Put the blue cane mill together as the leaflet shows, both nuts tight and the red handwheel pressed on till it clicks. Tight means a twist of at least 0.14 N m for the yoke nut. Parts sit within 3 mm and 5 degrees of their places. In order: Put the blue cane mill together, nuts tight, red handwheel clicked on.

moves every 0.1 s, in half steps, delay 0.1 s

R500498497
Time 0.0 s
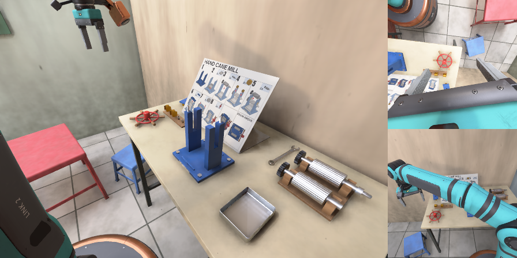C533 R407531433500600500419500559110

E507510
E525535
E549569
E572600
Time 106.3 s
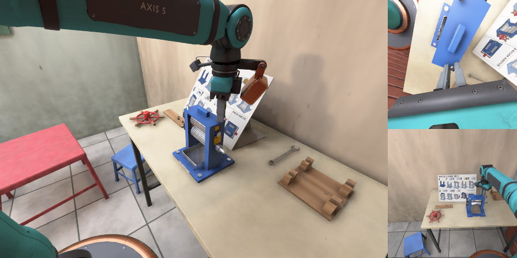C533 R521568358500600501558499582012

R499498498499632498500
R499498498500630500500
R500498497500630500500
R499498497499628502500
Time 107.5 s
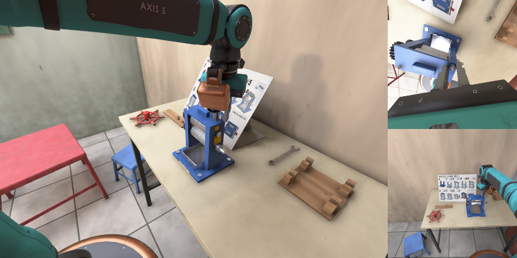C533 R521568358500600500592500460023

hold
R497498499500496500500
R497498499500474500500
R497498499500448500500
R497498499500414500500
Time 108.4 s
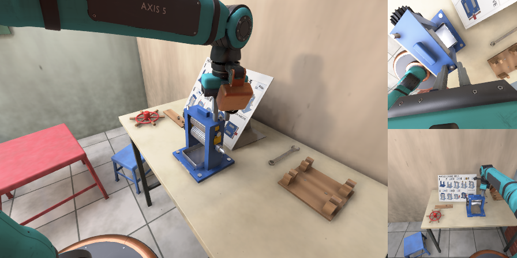C533 R521568358500600500594500535023

R498498499501370498500
R498498499501370498500
R497498500502368499500
R497498499500368500500
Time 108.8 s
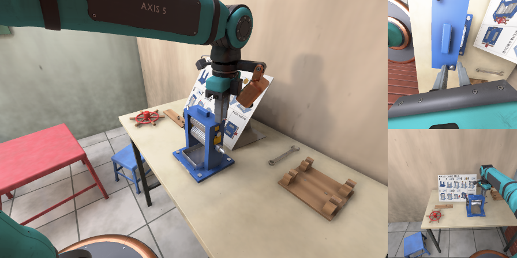C533 R521568358500600500538500593023

R498498499500368500500
R498498498500370500500
R498498498500370500500
R499498497500370500500
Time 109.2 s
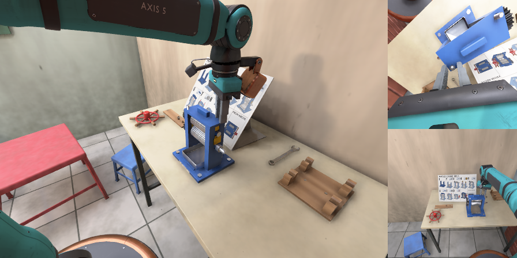C533 R521568358500600500458500591023

R498498499500370500500
R499498499501370501500
R499498498501368502500
R499498498500368500500
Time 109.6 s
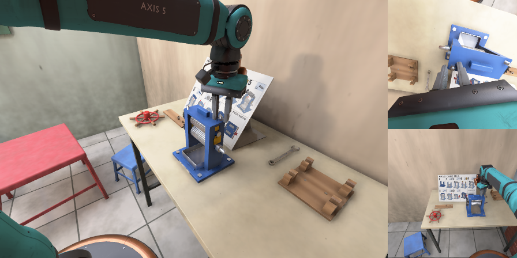C533 R521568358500600500402500520023

R498498500500370500500
R498496500500370500500
R498498500500370500500
R499498497500368500500
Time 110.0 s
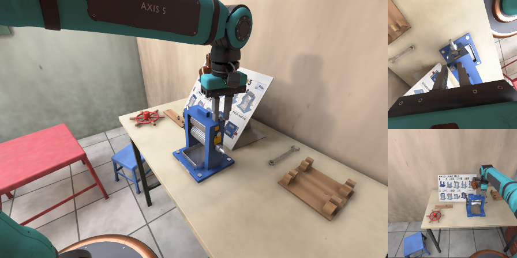C533 R521568358500600500413500451023

R498498499500370500500
R499498499500370500500
R499498498500386500500
R497498499500406500500
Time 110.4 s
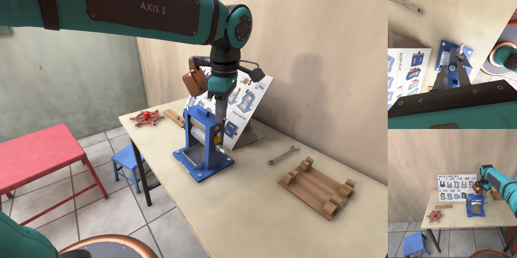C533 R521568358500600500477500403023

R498496500500440500500
R498496500500470500500
hold
hold
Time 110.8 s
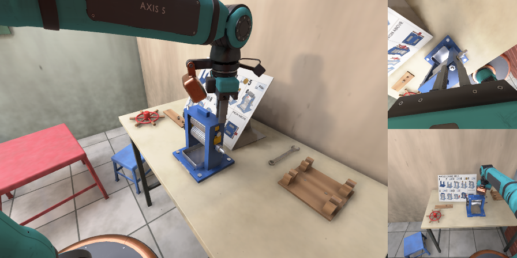C533 R521568358500600500512500401023

hold
R498498498500500500477
hold
hold
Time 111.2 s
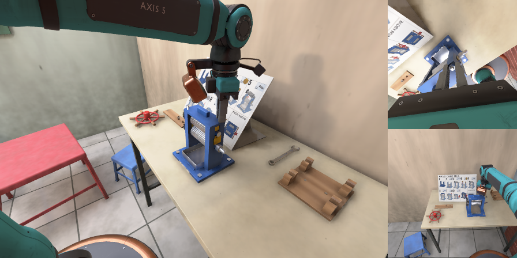C533 R521568358500600500512500401012

hold
R498498498500510500500
R498498498500534500500
R498498498500564500500
R498498498500596500500
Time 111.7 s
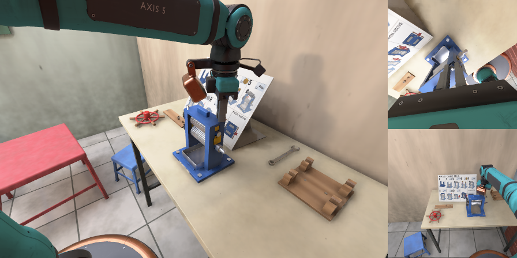C533 R521568358500600500500500400012

R498498498500616500500
R500498498500626500500
R499498498500628500500
R499498498500628500500
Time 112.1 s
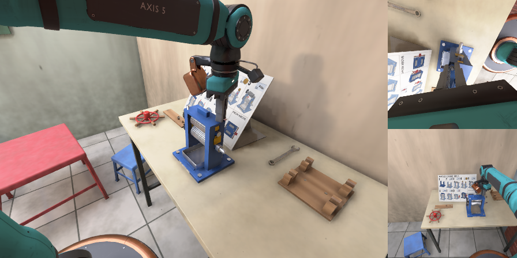C533 R521568358500600500427500431012

R499498499500628500500
R498498499500626500500
R499498497500626500500
R498498498500628500500
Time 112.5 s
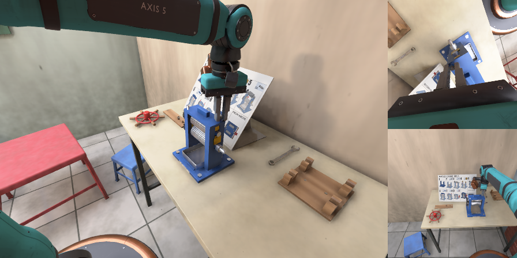C533 R521568358500600500400500494012

R500498498500628500500
R500498498500628500500
R499500498500628500500
R499498498499628498500
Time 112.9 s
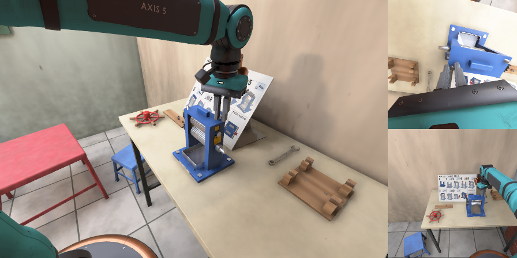C533 R521568358499600500434499575012

R498498499498628499500
R499498497498628499500
R499498497500628500500
R500498498500628500500
